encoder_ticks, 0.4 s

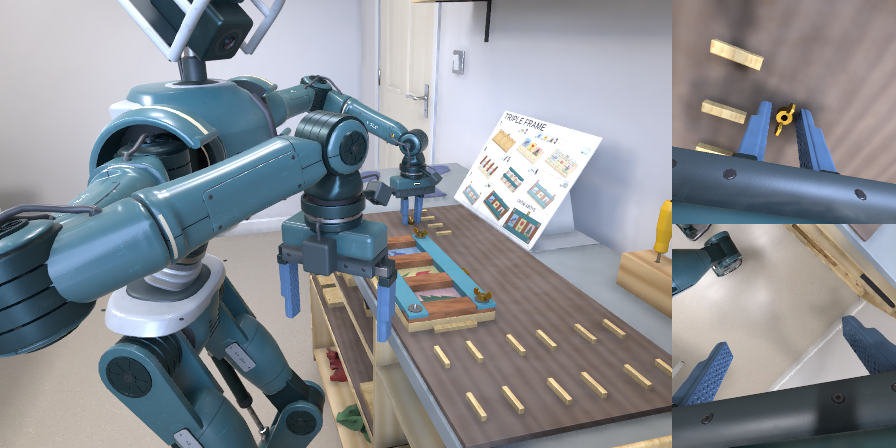R joints 91 86 -75 133 -79 101 -22, 300 -331 194, 0 0 -100, 94 -34 0, 110. L joints 105 76 -126 99 -90 69 -41, 406 441 26, 0 1 -100, -89 -45 0, 26. Torso joints 378. Base. Camera 368 -844 515, -12 92 -36, 99 12 -2
3086,3029,1190,3565,1153,3200,1801,110,3238,2913,620,3177,1020,2829,1583,26,378,0,0,2048

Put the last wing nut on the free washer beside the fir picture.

3086,3029,1190,3565,1153,3200,1801,110,3238,2912,620,3177,1020,2829,1584,8,378,0,0,2048
